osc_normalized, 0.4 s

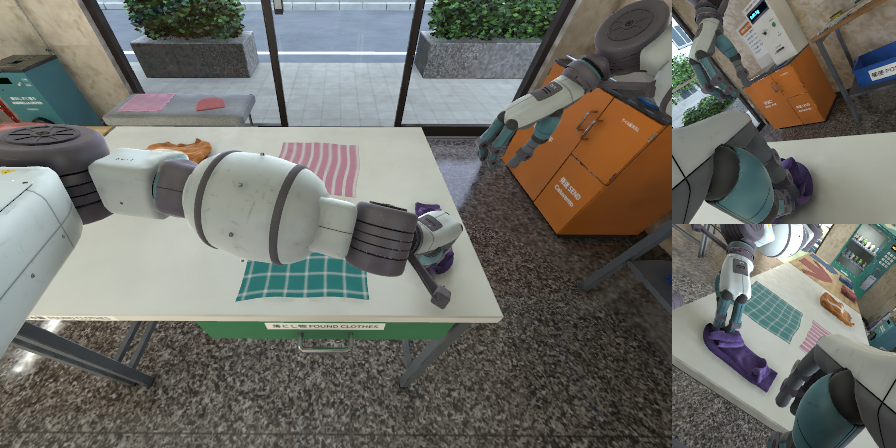R 742 -377 937, 0 1 -100, -3 100 1, 31, tips 21 32 153, 30 83 155, 6 84 154. L 553 -196 825, 16 -18 -97, -64 72 -25, 0, tips 20 -51 153, 30 -59 154, 5 -63 154. Base. Head 0 48. Camera 244 0 1275, 67 0 -74, 0 -100 0

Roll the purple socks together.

[0.000, 0.000, 0.000, 0.000, 0.000, 0.000, 0.48, 0.000, 0.000, 0.000, 0.000, 0.000, 0.000, 0.000, 0.000, 0.000, 0.010, -0.008, 0.054, 0.090, 0.079, -0.002, 0.99, 0.000, 0.000, 0.000, 0.000, 0.000, 0.000, 0.000, 0.000, 0.000, 0.000, 0.000, 0.000, 0.000, 0.000]
